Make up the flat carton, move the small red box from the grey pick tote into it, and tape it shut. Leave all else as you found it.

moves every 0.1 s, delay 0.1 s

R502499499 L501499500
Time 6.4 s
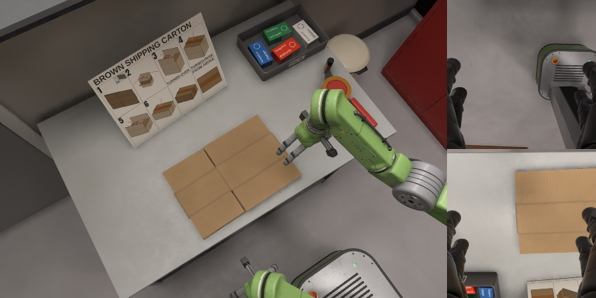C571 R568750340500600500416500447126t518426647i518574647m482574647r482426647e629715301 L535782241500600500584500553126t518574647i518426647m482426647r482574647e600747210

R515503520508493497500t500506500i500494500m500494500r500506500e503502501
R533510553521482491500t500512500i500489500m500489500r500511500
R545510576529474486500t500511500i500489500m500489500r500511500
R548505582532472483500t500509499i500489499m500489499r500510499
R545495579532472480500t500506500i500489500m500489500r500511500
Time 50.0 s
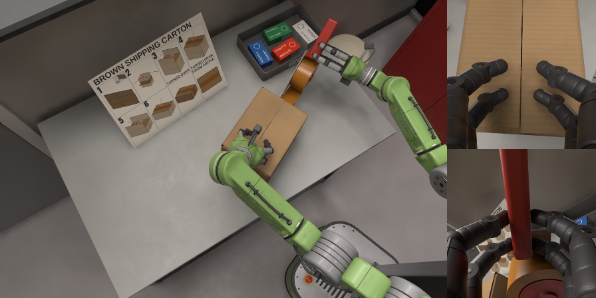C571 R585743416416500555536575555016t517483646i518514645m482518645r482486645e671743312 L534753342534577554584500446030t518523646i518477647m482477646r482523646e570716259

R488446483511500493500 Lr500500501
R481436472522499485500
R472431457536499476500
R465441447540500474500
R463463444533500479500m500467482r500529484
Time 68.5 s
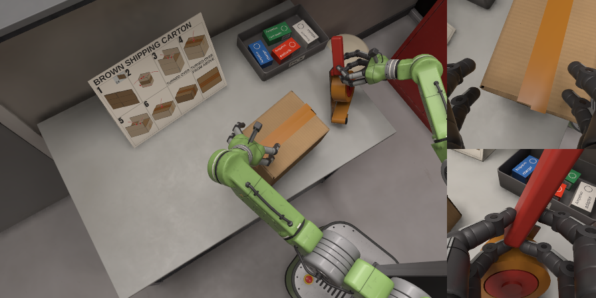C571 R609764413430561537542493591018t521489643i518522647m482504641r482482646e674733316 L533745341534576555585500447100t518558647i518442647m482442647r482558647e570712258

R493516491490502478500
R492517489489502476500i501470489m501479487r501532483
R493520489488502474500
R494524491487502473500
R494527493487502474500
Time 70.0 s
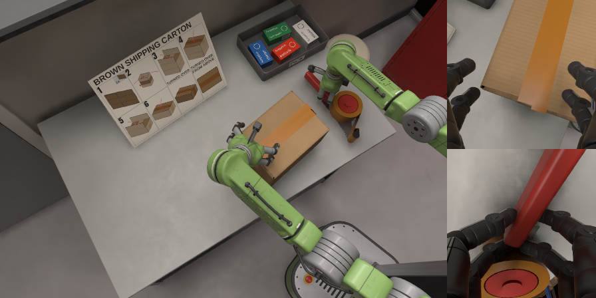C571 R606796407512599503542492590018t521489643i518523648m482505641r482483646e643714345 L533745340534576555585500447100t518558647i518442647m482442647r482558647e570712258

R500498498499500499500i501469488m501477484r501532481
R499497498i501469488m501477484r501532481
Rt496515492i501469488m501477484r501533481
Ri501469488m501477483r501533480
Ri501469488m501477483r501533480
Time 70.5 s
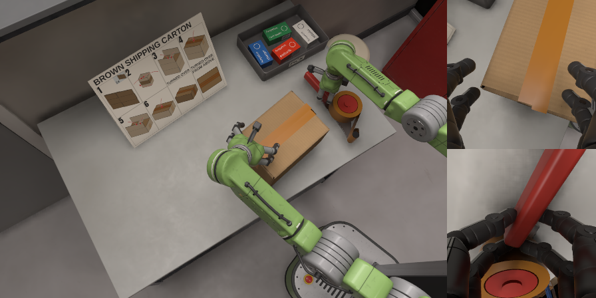C571 R605796407513599503542492590018t521489643i518523648m482505641r482483646e643714345 L533745341534576555585500447100t518558647i518442647m482442647r482558647e570712258

Ri501469488m501477483r501533480
R501499498t499508496i501484495m501487493r501518492 L500499497504507504500
R501500498t501500500i500499500m500499500r500500501 L498500494511520511500
Rt500499500i500501500m500501500r500499500 L496501492516529516500
R500499498t499498500i500501500m500501500r500499500 L496501491519533518500
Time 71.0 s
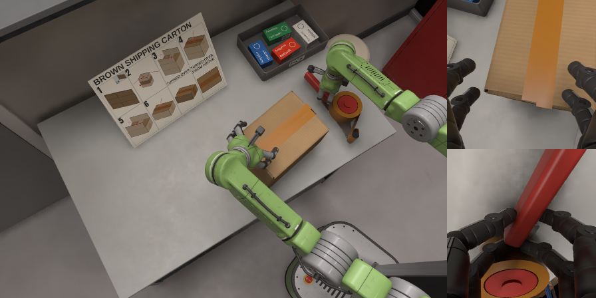C571 R605796407513599503542492590020t522488643i518524648m482506642r482481647e643714345 L532745339537575555573514433100t518558647i518442647m482442647r482558647e569713257

Rt499498500i500501500m500502500r500499499 L496500491520533519500
Rt499498500i500502500m500502500r500498500 L496500491520532519500
Rt499489502i500506499m500515503r500491500 L496500492521531519500
Rt498485502i500507498m500519504r500487500 L497500492521531519500
R502497499t498488502i500504498m500518503r500486499 L497501492522531519500
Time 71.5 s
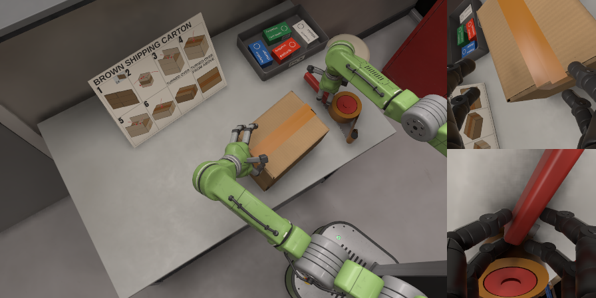C571 R605796407513599503542492590032t520480645i518528648m482513643r482476646e642714345 L530746336545569557516557420100t518558647i518442647m482442647r482558647e565715256

R502495499t499493501i500501499m500512502r500494500 L497500492523530519500
R501488498i500499500r500501500 L497501492523529519500
R499479496t500499501 L496500492524529520500
R497469493499497504500t500505501i500495500m500495501r500504501 L497500492524529520500
R495462489497492510500t500511501i500489500m500489501r500508501 L497500491525528520500
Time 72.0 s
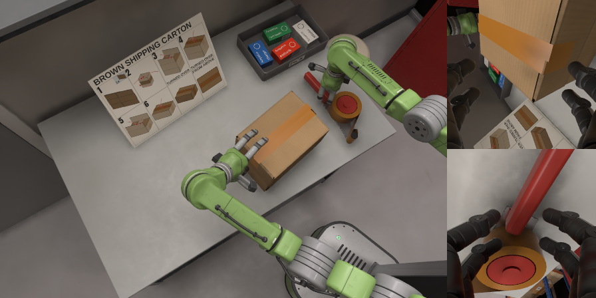C571 R605790406513599503542492591044t519470646i518530647m482529646r482469646e643713344 L528746332552562558455578457100t518558647i518442647m482442647r482558647e561715255

R492460485496486517500t500512500i500488500m500489500r500512500e518499487 L497500491526527520500
R489460482495481523500t500506500i500488500m500495500r500513500e522503487 L497500491526526520500e494500500
R487462479495478527500t500505500i500494500m500494500r500506500 L497501492526525520500e491497500
R486463478497477528500i500496500m500496500r500506500 L497501492527525519500
R485465477499478529500t500505498i500494498m500493498r500506498 L497500493528525519500
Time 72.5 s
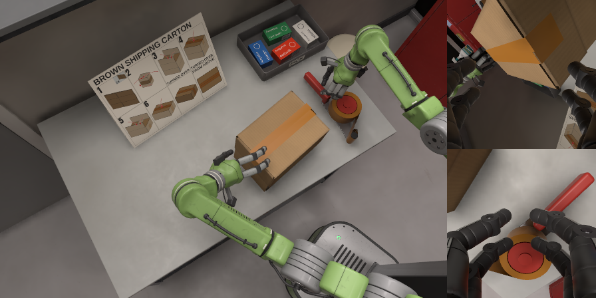C571 R598770398477597495513508599018t519483647i518517647m482518647r482482647e653713336 L526747328559555559423561520100t518558647i518442647m482442647r482558647e557716254

R484465477501479530500t500501500i500499500m500498500r500503500 L497501492529524520500
R484465476503480531500r500501500 L496501492529523520500
R484466476505481531500 L497501491529523520500
R488473481504485525500 L498499493524518516500
R494486490502492513500 L500499496512509509500
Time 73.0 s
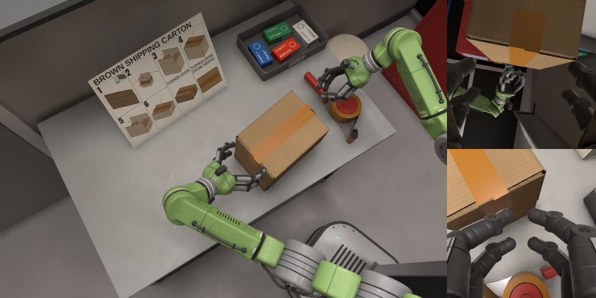C571 R589752385436575484475499597014t519485647i518515647m482515647r482485647e663717328 L524747325566548558431509571100t518558647i518442647m482442647r482558647e552713253

hold
R501499500 L501499500
hold
R501499500500500501500
hold
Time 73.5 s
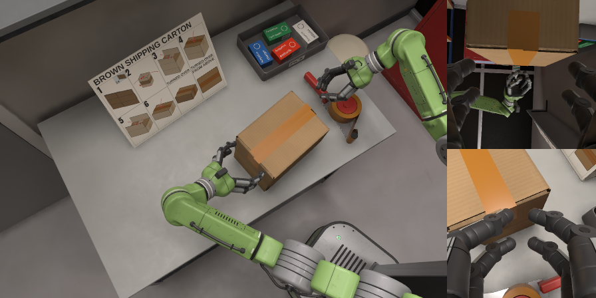C571 R588750384432571481471497596014t519485647i518515647m482515647r482485647e664718327 L524747325566547558433502575100t518558647i518442647m482442647r482558647e551712253

hold
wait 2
R501500499 L502499499
hold
R501500499 L502498498
L502498498
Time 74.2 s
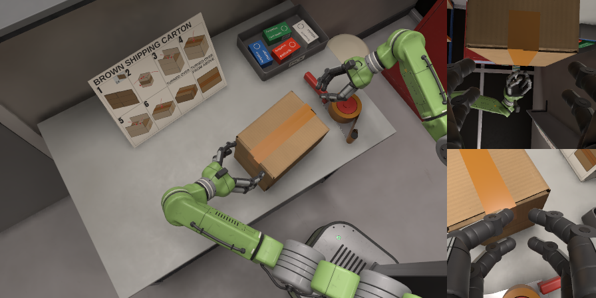C571 R588750384431570481471497596014t519485647i518515647m482515647r482485647e664718327 L524747325566548558433502575100t518558647i518442647m482442647r482558647e552712253

hold
R501500499 L502500499
R501503500e499505503 L502503499e499501501
R501510500e499512503 L502510499e498509501
R501518499e499519502 L501517499e498518501
R501524499e499524501 L501524499e498523501
